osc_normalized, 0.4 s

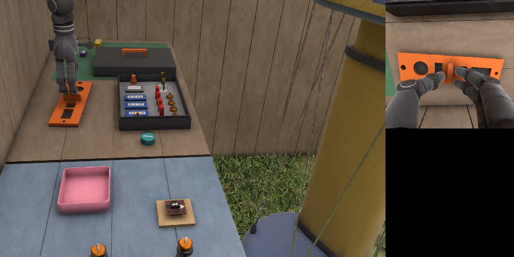R 761 -522 864, -2 0 -100, 45 89 -1, 20, tips 0 -22 176, 15 21 179, -15 20 178. Base. Camera 1038 614 1412, -48 -71 -52, -85 52 7

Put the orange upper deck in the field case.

[-0.002, 0.006, -0.057, 0.008, -0.028, 0.001, 0.67, 0.000, -0.019, 0.000, 0.000, 0.015, -0.006, 0.000, 0.020, 0.000, 0.000, 0.000, 0.000]
